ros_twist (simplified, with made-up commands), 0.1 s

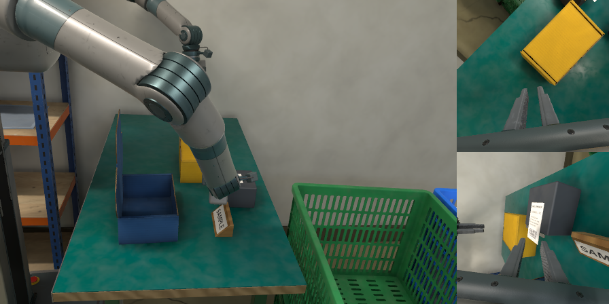R 574 -102 102, 11 88 -47, -6 -46 -88, 34. L 554 333 193, 8 -16 -98, -66 -75 7, 21. Base. Camera 358 -1138 695, 21 88 -43, 98 -19 9

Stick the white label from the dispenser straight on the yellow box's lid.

right_twist: {linear: {x: 0.011, y: 0.070, z: -0.040}, angular: {x: 0.00, y: 0.00, z: 0.00}}
right_gripper: {position: 0.034}
left_twist: {linear: {x: 0.133, y: -0.162, z: -0.030}, angular: {x: 0.15, y: 0.29, z: 0.54}}
left_gripper: {position: 0.021}
cmd_vel: {linear: {x: 0.000, y: 0.000}, angular: {z: 0.00}}
